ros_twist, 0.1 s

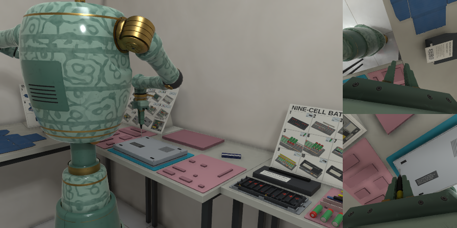R 440 -4 119, 1 -1 -100, -60 -80 0, 14. L 264 386 199, 1 0 -100, 76 64 1, 22. Base. Camera -842 -786 506, 88 42 -22, 43 -90 1

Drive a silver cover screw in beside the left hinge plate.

right_twist: {linear: {x: 0.000, y: 0.001, z: 0.000}, angular: {x: -0.08, y: 0.04, z: 2.19}}
right_gripper: {position: 0.000}
left_twist: {linear: {x: 0.000, y: 0.000, z: 0.000}, angular: {x: 0.00, y: 0.00, z: 0.00}}
left_gripper: {position: 0.022}
cmd_vel: {linear: {x: 0.000, y: 0.000}, angular: {z: 0.00}}
